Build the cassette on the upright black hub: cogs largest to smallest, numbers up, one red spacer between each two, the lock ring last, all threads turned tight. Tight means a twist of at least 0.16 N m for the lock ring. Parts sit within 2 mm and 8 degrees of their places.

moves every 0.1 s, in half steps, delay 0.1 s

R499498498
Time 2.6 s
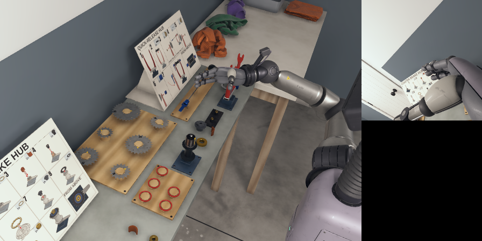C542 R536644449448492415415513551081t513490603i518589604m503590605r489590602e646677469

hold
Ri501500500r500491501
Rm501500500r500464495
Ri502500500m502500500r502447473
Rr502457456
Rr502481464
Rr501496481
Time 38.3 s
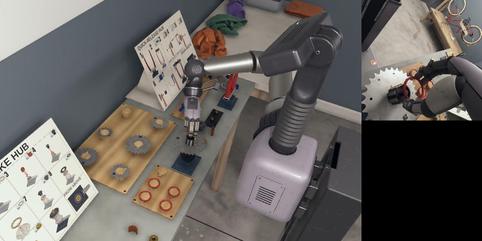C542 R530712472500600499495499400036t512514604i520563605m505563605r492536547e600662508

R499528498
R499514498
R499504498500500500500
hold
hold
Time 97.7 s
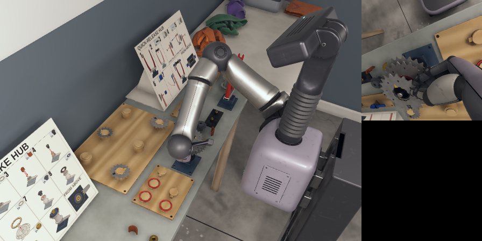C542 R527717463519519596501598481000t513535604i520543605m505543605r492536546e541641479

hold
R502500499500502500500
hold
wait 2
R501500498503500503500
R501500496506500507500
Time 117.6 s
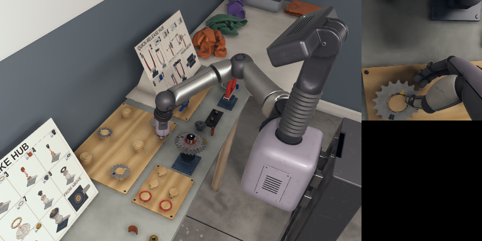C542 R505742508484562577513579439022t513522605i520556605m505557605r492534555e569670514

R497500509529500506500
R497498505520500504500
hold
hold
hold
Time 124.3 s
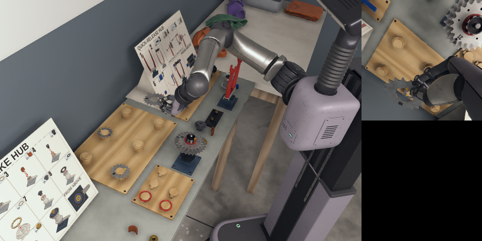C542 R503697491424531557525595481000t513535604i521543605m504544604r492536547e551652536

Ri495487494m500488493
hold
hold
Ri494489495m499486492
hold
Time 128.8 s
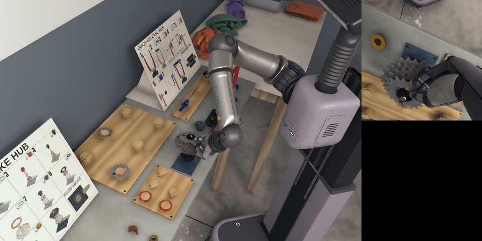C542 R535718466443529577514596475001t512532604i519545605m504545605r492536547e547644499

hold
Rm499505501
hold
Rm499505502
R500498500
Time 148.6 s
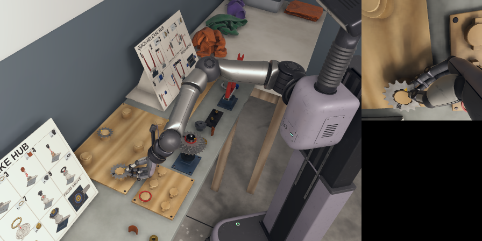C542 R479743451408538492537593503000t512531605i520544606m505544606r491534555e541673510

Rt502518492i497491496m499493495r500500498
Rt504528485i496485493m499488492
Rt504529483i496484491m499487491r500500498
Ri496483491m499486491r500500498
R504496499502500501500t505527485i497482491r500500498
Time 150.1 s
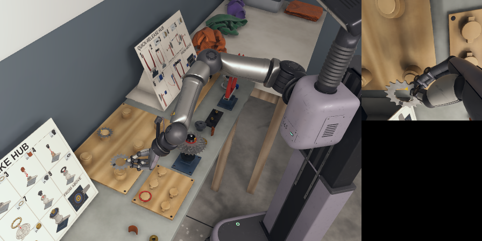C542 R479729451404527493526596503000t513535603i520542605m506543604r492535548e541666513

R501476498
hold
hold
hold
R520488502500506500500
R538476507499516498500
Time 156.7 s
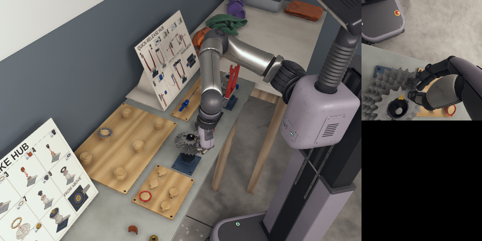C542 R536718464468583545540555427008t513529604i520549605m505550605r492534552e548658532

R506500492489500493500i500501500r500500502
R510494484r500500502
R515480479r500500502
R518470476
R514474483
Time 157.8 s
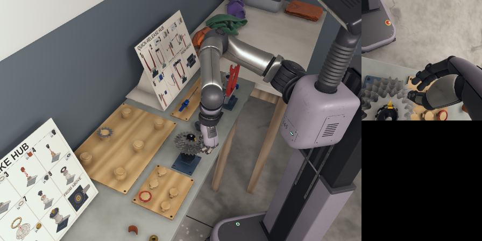C542 R539714460471586541542550424009t513529604i520550605m505550605r492534555e547657531

R492458475497512497500t500479500i500519500m500521500
R478474467494524495500t500482500i500517500m500517500
R462498465490534495500m500510500e490512482
R455516468488540495500
R453526470488544495500
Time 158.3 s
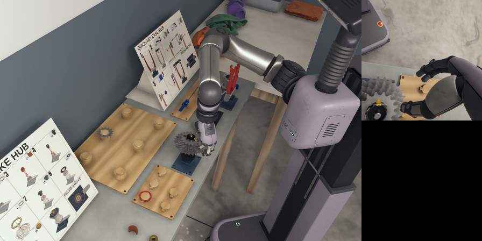C542 R535709455479589541532546417052t513507604i520572605m505572605r492534555e546656527

R456526472488544495500
R458526473487544498500
R460526472487544498500
R459524475487544500500
R461524476487544498500
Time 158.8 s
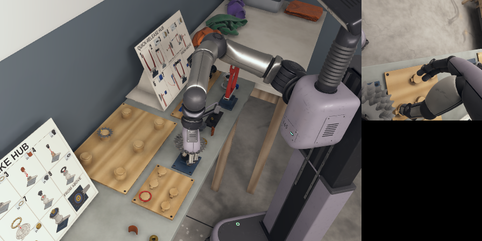C542 R525715449495593537504537407054t513506604i520572605m505572605r492534555e545659524

R461524476485544500500e496516495
R464522477486544502500e496516495
R466522477486544502500e496514493
R466522477487544504500e496512493
R466522477487544504500
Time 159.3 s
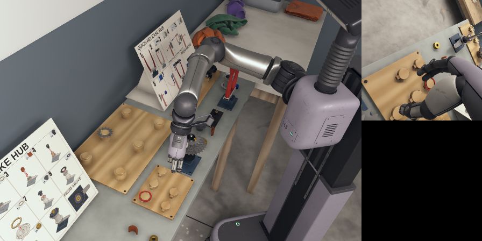C542 R517720444506596528473528408054t513506604i520572605m505572605r492534555e544661523

R464522477487544504500
R464522477487544506500
R466524477487544506500
R466524477490544507500
R465524475490544507500e495510476
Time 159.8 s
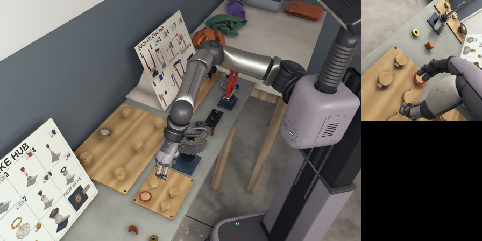C542 R509726439510598516443518420054t513506604i520572605m505572605r492534555e543663519

R463524476490544509500e494514475
R461524476490544509500
R463526474490544509500
R463530474491544511500
R463534474491544511500
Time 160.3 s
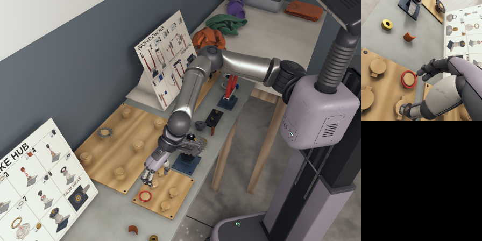C542 R501731433507600506419509442054t513506604i520572605m505572605r492534555e541666512

R465538475491542513500
R473538481495534510500
R483534486496526507500
R491530490497516505500e499526482
R494526495
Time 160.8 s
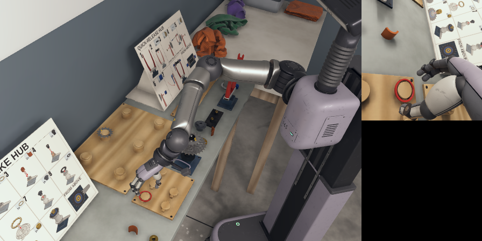C542 R494739429501600500407501464054t513506604i520572605m505572605r492534555e541670504

R499518496
hold
hold
hold
R502504501
R502512501
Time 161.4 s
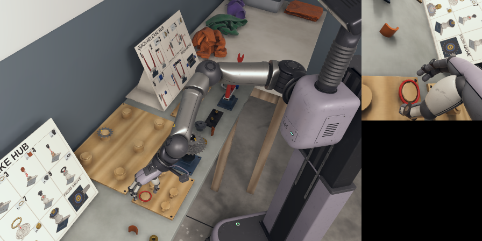C542 R494743428500600500406500466054t513506604i520572605m505572605r492534555e541673504

R502516501
R502514501
R502508499
R502504499
R502502499
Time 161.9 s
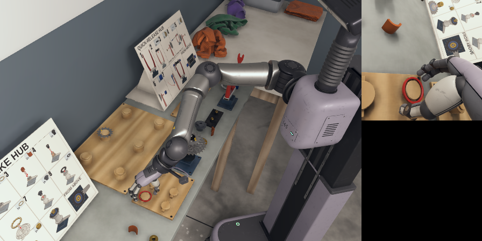C542 R494745429500600500406500466054t513506604i520572605m505572605r492534555e541674503

hold
hold
hold
Rt500505500i500495500m500496500
Rt500506500m500490500
Rt500506500i500495500m500495500
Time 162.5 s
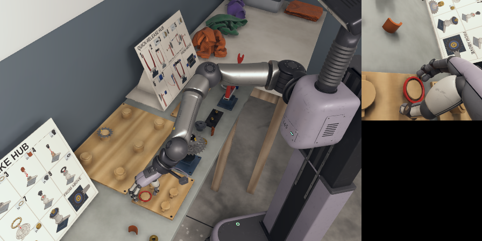C542 R494746429500600500406500466047t513509604i520569605m505568605r492534555e541674503

Rt500505500i500495500m500495500
Rt500504500i500495500m500497500
Rt500504500
Rt500502500i499500500m500499500
Rt500507499i499498499m500498499r500500499
Rt501511498i499496499m500496499r500500497
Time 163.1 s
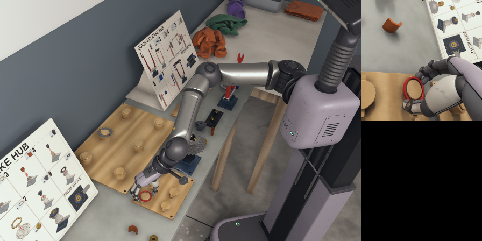C542 R494746429500600500406500466039t513513605i520564605m505564605r492534555e541674503

hold
Rt500511499i500494500m500494499
Ri500493500r500500498
Rr500500498
Rt501511498r500500498
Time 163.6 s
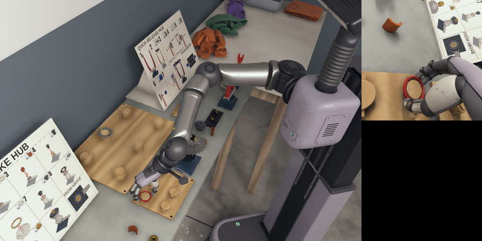C542 R494746429500600500406500466036t513515605i520563605m505563605r492534552e541674503

hold
Rt501509498i499495499m500496499r500500498
R502494499t501508499i499496499
R502478499r500501498
R502454499t501510498i499495499
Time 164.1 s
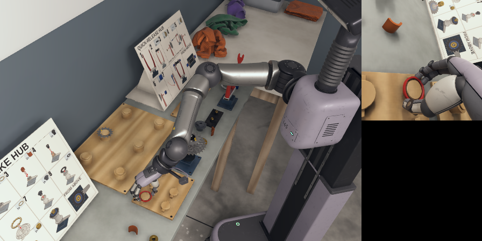C542 R494746429500600500406500466037t513514604i520563605m505563605r492534549e541673503

R502420499500494500500t501511498m500495499r500501499
R502394499500488500500t501512498r500501499e501452525
R501374498500482500500i500494499e504444528
R502368499500480500500r500501499e506446527
R504366499502478499500e508444520
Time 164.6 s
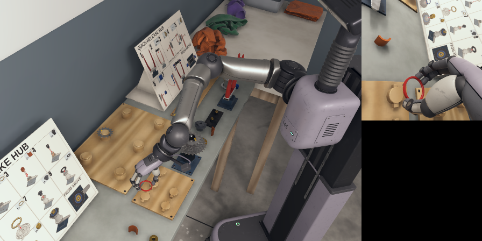C542 R494727429500600499408500460036t513515604i520563605m505563605r491536547e541663508

R502366499500478500500e510448520
R504366499500476500500e511450515
R505368503500476500500e513454515
R520378519500476500500e513460529
R537394541500474500500
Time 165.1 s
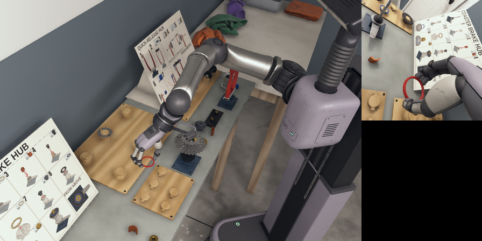C542 R494698429500600500417500445036t513515604i520563605m505563605r491536547e544653513

R558426568500474500500
R572458587500474500500
R584484598502474499500
R587494601502474499500e544516618
R587498601502474499500e550530617
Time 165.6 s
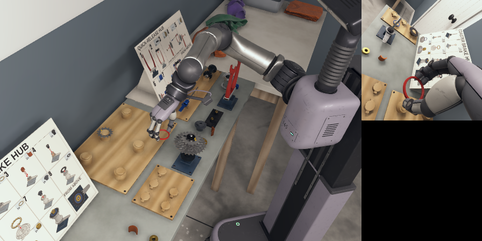C542 R507686445500600500429500430036t513515604i520563605m505563605r491536547e551650534

R586502599499474498500
R584510600499476498500
R583522594501476498500
R569550577502478499500
R550584556502478499500
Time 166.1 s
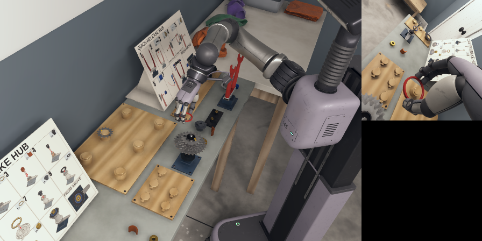C542 R525688467500600500443499418036t513515604i520563605m505563605r491536547e565658557

R528610531501480498500
R512616513501480498500
R505600503500484500500
R502578499500490500500
R501554498500494500500
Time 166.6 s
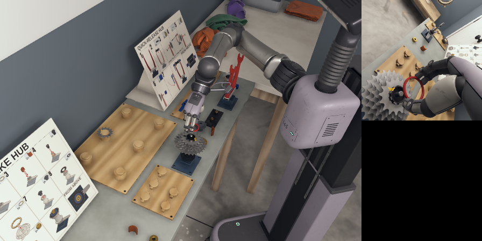C542 R530709472500600500455500411036t513515604i520563605m505563605r491536547e569666562

R501536498
R501520498
hold
hold
hold
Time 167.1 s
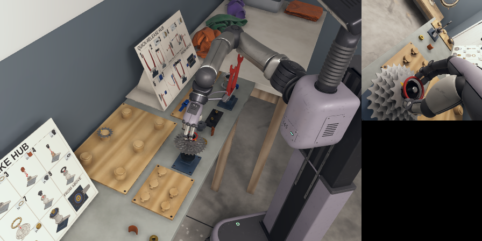C542 R530716472500600500457500410036t513515604i520563605m505563605r491536547e569667561

R500502500
R498504501
hold
R499502498
hold
hold
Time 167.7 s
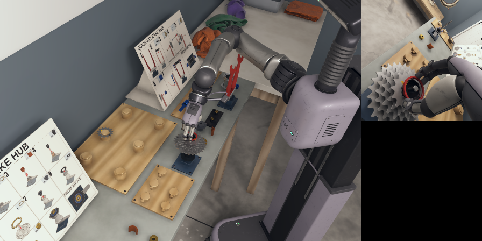C542 R530716472500600500457500410036t513515604i520563605m505563605r491536547e569667561

hold
hold
R501500498
R501502498
R501504498
R501506498
R501506498
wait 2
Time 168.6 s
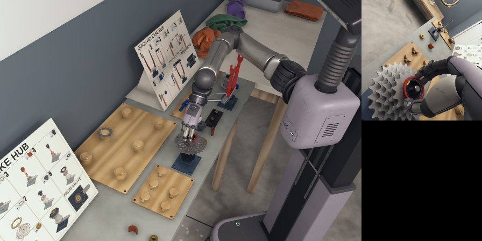C542 R530717472500600500457500410036t513515604i520563605m505563605r491536547e569667561

Rt500508499i499496500m500496499
R499498498t500503500i500499500m500499500
Rt500499500i500501500m500501500
R499496498t500498500i500502500m500502500
R502494499t500497500i500503500m500503500
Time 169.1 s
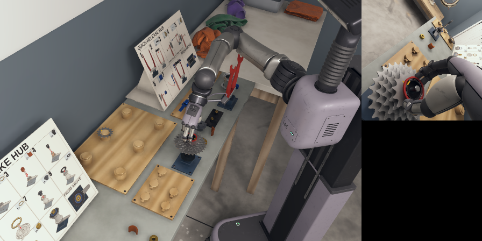C542 R530717472500600500457500410039t513513604i520564605m505564605r491536547e569667561

R502490499t500496500i500504500m500504500
R502486499t500495500i500506500m500506500r500499504
R501480498m500505500
R501476498r500499504
R501476498r500499504
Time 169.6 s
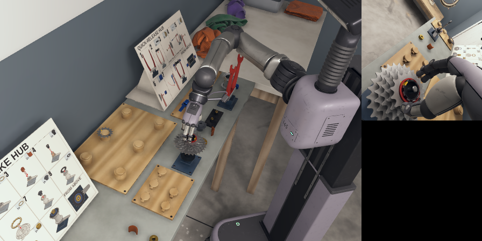C542 R530715472500600500457500410051t513508604i520571605m505571605r492535550e569667561

Rr500499504
hold
Rr500500502
Rr500500501
R501498498
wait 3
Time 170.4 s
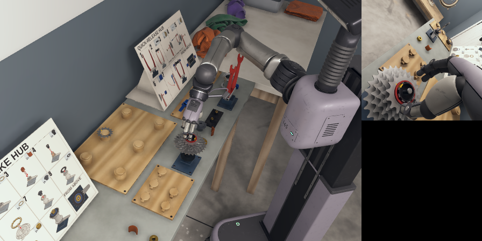C542 R530712472500600500457500410052t513507604i520571605m505571605r492534555e569666561

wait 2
R490494501504494499500t500509500i500492500m500492500e492504494
R476492505506484498500t500512500i500488500m500488500
R459492510510474497500t500512500i500488500m500488500
R448494516513464496500t500503500i499498500m500499500
R443496517515458495500t501513497i499494498m500494498r500500499
R443500517516456497500t500503500i500497500m500497500r500500501
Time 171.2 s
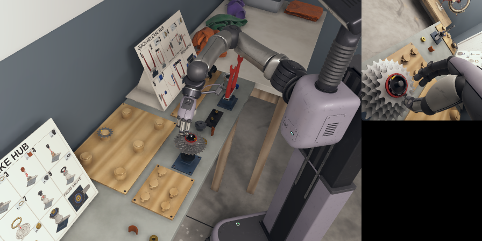C542 R523711475502600506472507404030t513518604i520560605m505561605r492534555e564665557

R444502515516456497500t500499500i500499500m500499500
R446504516516456499500t500509498i499495499m500495499r500500499
R450506515517456501500t500499500i500499500m500499500r500499500
R452508514518456503500t500506499i500497500m500497500r500500499
R454510514518456503500t500495501i501502501m500502501r500500501
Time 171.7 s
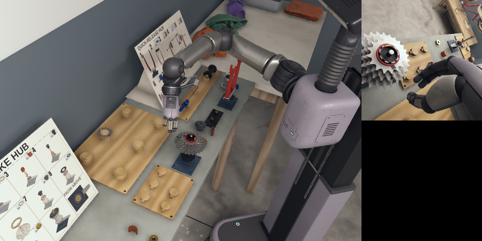C542 R511712479499598519504519402017t513526603i519555605m505555604r492534555e555664548

R454510514518456503500
R456512513516456506500
R458512515516456506500e474508456
R458512515517456507500
R458512515517456507500
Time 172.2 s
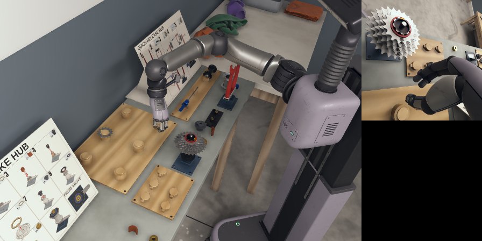C542 R500715483489595529535531411022t513522604i520556605m505557605r492534556e549664538

R458510515516456510500
R460512514514456511500
R460512514514456511500
R461512516514456512500
R459512517512456513500
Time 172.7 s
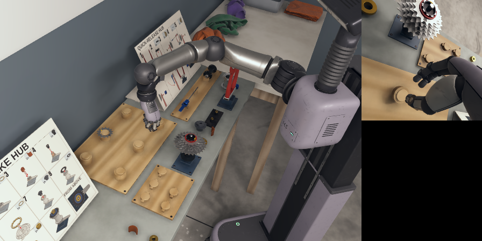C542 R491718487473591532559542431022t513522604i520556605m505557605r492534556e545664529

R459512517512456513500
R459512517510456514500
R459512517511456515500
R457512517509456516500
R456514520509456516500e497512490
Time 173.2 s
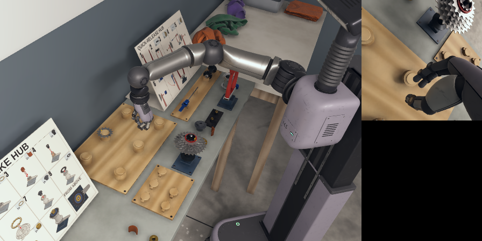C542 R481721490454584527573554457022t513522604i520556605m505557605r492534556e544665525

R456514520507456517500e499514496
R454514520505456517500e497514497
R452516521505456517500e502514499
R451518523503456518500
R452524521503456518500
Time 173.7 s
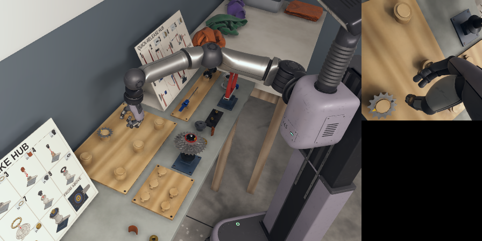C542 R470724495437577513575564484022t513522604i520556605m505557605r492534556e543668523

R454530520501458516500
R463534517500464515500
R474534512501474510500
R485532507500484506500
R492528502
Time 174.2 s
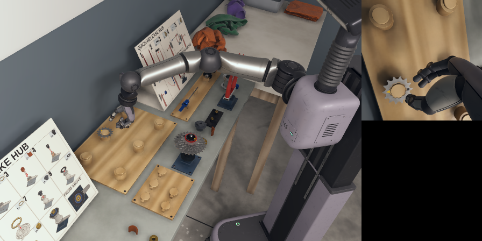C542 R461731498429570496570571504022t513522604i520556605m505557605r492534556e543672523

R498518501501498502500
hold
hold
hold
hold
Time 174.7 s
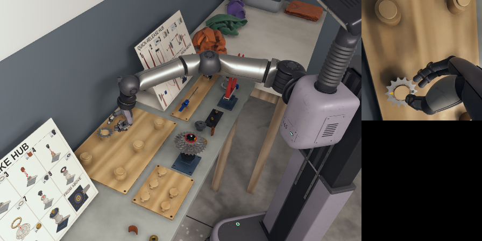C542 R460734498428569494569572506022t513522604i520556605m505557605r492534556e543674522

hold
R503510497
R505522496
R505534496499500502500
R503536497499500504500
R499530498498500509500
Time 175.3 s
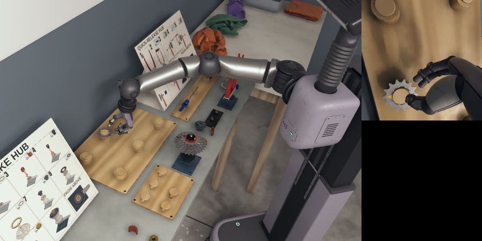C542 R460739498428569494568573505022t513522604i520556605m505557605r492534556e543676522

R496522499498500515500
R491512498498500521500
R487504498498500528500
R491500497497500526500e506504527
R495498497498500520500e510506526
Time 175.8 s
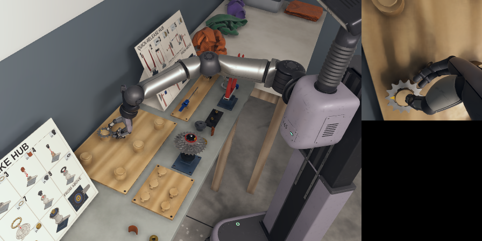C542 R457742498418557494557582504022t513522604i520556605m505557605r492534556e544677527

R501498498499500511500
hold
hold
R502498499
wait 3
R502498501
Rm500499500
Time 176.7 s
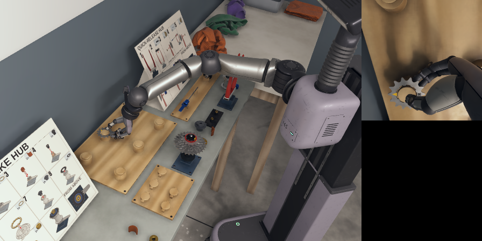C542 R457742498415553493553585504022t513522604i520556605m505557605r492534556e545677529

hold
hold
R504500501499500511500t500503500i500496500
R508504500500500521500i500495500
R511508501498500528500t500504501i500495500
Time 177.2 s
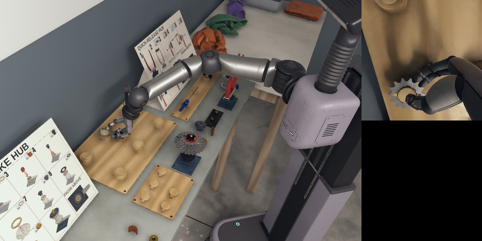C542 R458742498413549493549587504019t513524604i520554605m505557605r492534556e546677531

R512508498498500528500i500495500
R510506497498500520500t500504500i500495500m500501500
Rt500505500i500494500
Rt499505500i500494500
R501506498t499505500i500494500
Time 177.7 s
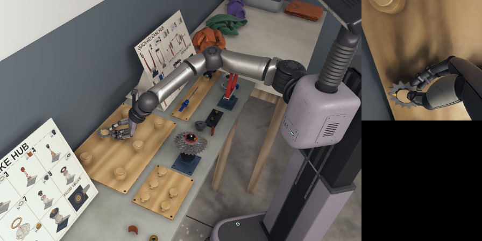C542 R459742498407537493537593503007t513530605i521546606m506553605r492534556e548677535

Rt500505500
Rt500506500
Rt501506498i498495498m500498500
Rt502518491i496489495m499493497r500500498
Rt504528484i495484492m499488494
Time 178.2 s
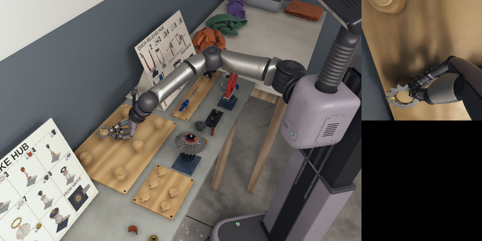C542 R459743498408537493537593503000t512534604i520543606m505550604r492534555e548677535

Rt505530482i495482491m499490495r500500497
Rt505528484i495481490
Ri495480490r500500498
Rr500500498
Ri494480490r500500498
